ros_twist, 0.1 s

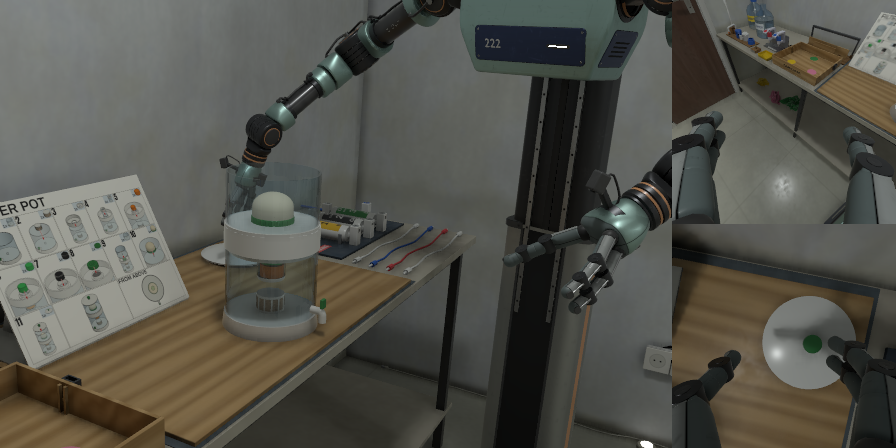R 277 -687 141, 16 -28 -95, -87 -50 0, 95, tips 0 -57 145, 12 55 147, -12 55 147. L 565 293 318, 71 -44 -55, -54 -84 -2, 126, tips 0 75 145, 12 -74 147, -12 -74 147. Base. Camera 1351 649 597, -71 -65 -27, -68 73 5

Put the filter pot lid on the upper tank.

right_twist: {linear: {x: -0.098, y: -0.065, z: -0.095}, angular: {x: -0.02, y: 0.01, z: -0.11}}
right_gripper: {position: 0.096}
right_thumb: {thumb_x: 0.000, thumb_y: 0.000, thumb_z: 0.000}
right_index: {index_x: 0.000, index_y: 0.000, index_z: 0.000}
right_middle: {middle_x: 0.000, middle_y: 0.000, middle_z: 0.000}
left_twist: {linear: {x: 0.000, y: 0.000, z: 0.000}, angular: {x: 0.00, y: 0.00, z: 0.00}}
left_gripper: {position: 0.126}
left_thumb: {thumb_x: 0.000, thumb_y: 0.000, thumb_z: 0.000}
left_index: {index_x: 0.000, index_y: 0.000, index_z: 0.000}
left_middle: {middle_x: 0.000, middle_y: 0.000, middle_z: 0.000}
cmd_vel: {linear: {x: 0.000, y: 0.000}, angular: {z: 0.00}}
